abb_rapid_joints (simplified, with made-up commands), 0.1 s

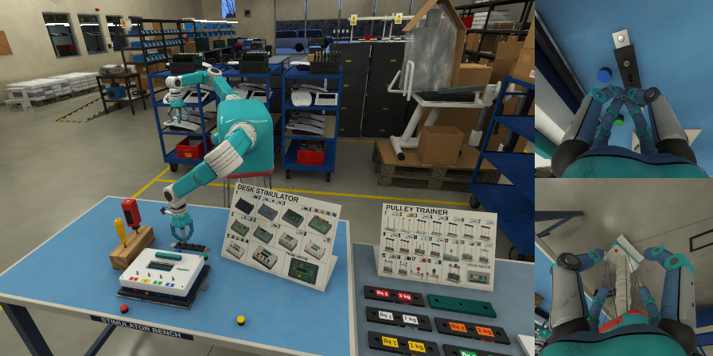R joints 110 93 -93 119 -66 89 45, 360 -360 322, -1 0 -100, -100 -1 1, 72, tips 0 -43 123, 43 0 123, 0 43 123, -43 0 123. L joints 54 98 -87 125 -101 54 -38, 293 449 52, 0 0 -100, 17 -99 0, 5, tips 0 10 123, 10 0 123, 0 -9 123, -9 0 124. Torso joints 554. Base. Camera 82 1439 800, -12 -88 -45, -99 15 -2
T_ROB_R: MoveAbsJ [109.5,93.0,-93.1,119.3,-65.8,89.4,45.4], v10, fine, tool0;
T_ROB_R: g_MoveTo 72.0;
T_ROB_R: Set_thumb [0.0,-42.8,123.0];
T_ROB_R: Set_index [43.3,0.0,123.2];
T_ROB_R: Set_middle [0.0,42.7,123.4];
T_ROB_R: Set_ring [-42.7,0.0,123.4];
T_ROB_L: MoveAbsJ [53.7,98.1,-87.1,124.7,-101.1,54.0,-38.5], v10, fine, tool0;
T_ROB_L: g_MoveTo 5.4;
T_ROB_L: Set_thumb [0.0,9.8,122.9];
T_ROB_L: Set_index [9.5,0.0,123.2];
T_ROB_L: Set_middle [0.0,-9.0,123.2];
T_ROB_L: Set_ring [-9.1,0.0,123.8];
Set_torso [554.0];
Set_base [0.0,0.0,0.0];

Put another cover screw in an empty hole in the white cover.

T_ROB_R: g_MoveTo 71.9;
T_ROB_R: Set_thumb [0.0,-42.9,122.5];
T_ROB_R: Set_index [43.0,0.0,122.6];
T_ROB_R: Set_middle [0.0,43.3,123.4];
T_ROB_R: Set_ring [-43.0,0.0,123.3];
T_ROB_L: MoveAbsJ [54.2,105.6,-85.8,121.7,-92.1,54.0,-49.2], v300, fine, tool0;
T_ROB_L: g_MoveTo 0.0;
T_ROB_L: Set_thumb [0.0,6.7,121.3];
T_ROB_L: Set_index [4.9,0.0,120.9];
T_ROB_L: Set_middle [0.0,-4.9,121.3];
T_ROB_L: Set_ring [-2.8,0.0,120.6];
